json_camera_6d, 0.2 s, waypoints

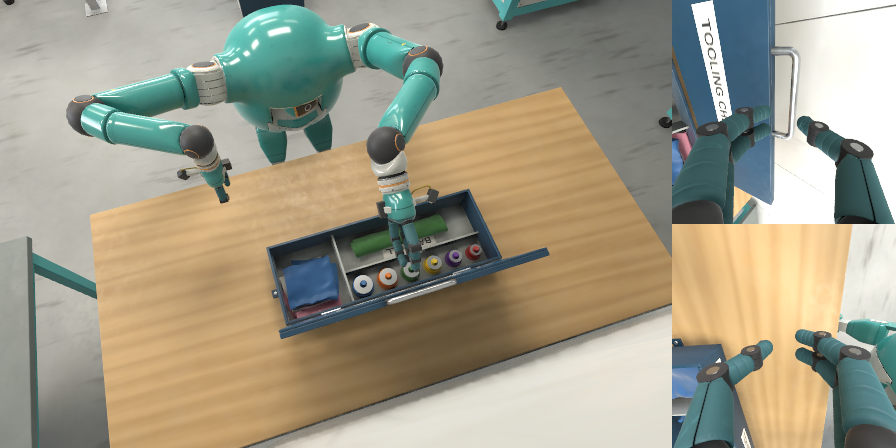R -303 -92 1155, 1 38 93, -28 -89 37, 24, tips 0 -21 145, 12 20 146, -12 20 146. L 151 73 857, 25 95 21, 14 18 -97, 28, tips 0 23 145, 12 -22 147, -12 -22 147. Base. Camera 1180, -2 -39 -92
{"right": {"position": [-0.303, -0.092, 1.155], "rotation": [-0.959, 0.268, -0.097, -0.284, -0.886, 0.367], "gripper": 0.024, "thumb": [0.000, -0.021, 0.145], "index": [0.012, 0.020, 0.146], "middle": [-0.012, 0.020, 0.146]}, "left": {"position": [0.151, 0.073, 0.857], "rotation": [0.959, -0.268, 0.086, 0.137, 0.180, -0.974], "gripper": 0.028, "thumb": [0.000, 0.023, 0.145], "index": [0.012, -0.022, 0.147], "middle": [-0.012, -0.022, 0.147]}, "base": [0.000, 0.000, 0.000]}

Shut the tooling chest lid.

{"right": {"position": [-0.303, -0.093, 1.155], "rotation": [-0.959, 0.268, -0.096, -0.285, -0.886, 0.367], "gripper": 0.025, "thumb": [0.000, -0.022, 0.145], "index": [0.012, 0.021, 0.146], "middle": [-0.012, 0.021, 0.146]}, "left": {"position": [0.159, 0.088, 0.846], "rotation": [0.959, -0.269, 0.087, 0.139, 0.182, -0.973], "gripper": 0.028, "thumb": [0.000, 0.023, 0.145], "index": [0.012, -0.022, 0.147], "middle": [-0.012, -0.022, 0.147]}, "base": [0.000, 0.000, 0.000]}
